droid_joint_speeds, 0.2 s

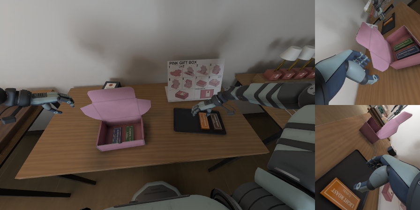R joints 130 44 8 89 -4 -47 -106, 488 -310 908, 0 1 -100, 18 98 1, 66, tips 13 0 104, 18 79 105, 3 79 105, -11 79 102. L joints 156 60 9 86 16 -55 -100, 499 378 1053, 11 -18 -98, -49 85 -21, 44, tips 13 -11 104, 18 -68 105, 3 -68 105, -10 -69 102. Torso joints 725. Base. Camera 131 -8 1455, 64 -7 -76, -11 -99 0

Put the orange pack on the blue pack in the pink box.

[-0.15, 0.15, -0.11, -0.49, -0.12, -0.33, -0.11, 0.18, 0.000, 0.000, 0.000, 0.000, 0.000, 0.000, 0.000, 0.000, 0.000, 0.000, 0.000, 0.000, 0.00, 0.00, 0.00, 0.00, 0.00, 0.00, 0.00, 0.45, 0.000, 0.000, 0.000, 0.000, 0.000, 0.000, 0.000, 0.000, 0.000, 0.000, 0.000, 0.000, 0.000, 0.000, 0.000, 0.00]
